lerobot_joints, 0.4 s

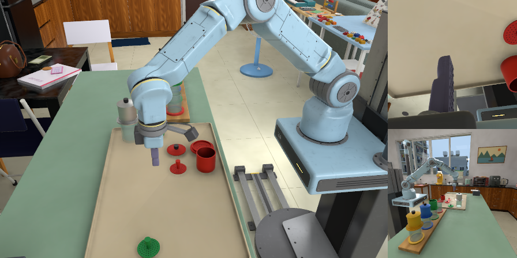R joints -10 45 20 81 -36 67 16, 616 217 953, 0 -1 -100, -2 -100 1, 72. Torso joints 518. Base. Camera 587 826 1428, -9 -84 -54, -99 11 0
{"j1.pos": -10.0, "j2.pos": 45.2, "j3.pos": 19.7, "j4.pos": 80.6, "j5.pos": -35.7, "j6.pos": 67.2, "j7.pos": 16.3, "grip.pos": 100, "t1.pos": 518.5, "forward.pos": 0.0, "left.pos": 0.0, "turn_left.pos": 0.0}

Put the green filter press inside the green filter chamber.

{"j1.pos": -19.8, "j2.pos": 55.2, "j3.pos": 19.5, "j4.pos": 64.9, "j5.pos": -39.3, "j6.pos": 74.1, "j7.pos": 20.3, "grip.pos": 100, "t1.pos": 517.9, "forward.pos": 0.0, "left.pos": 0.0, "turn_left.pos": 0.0}
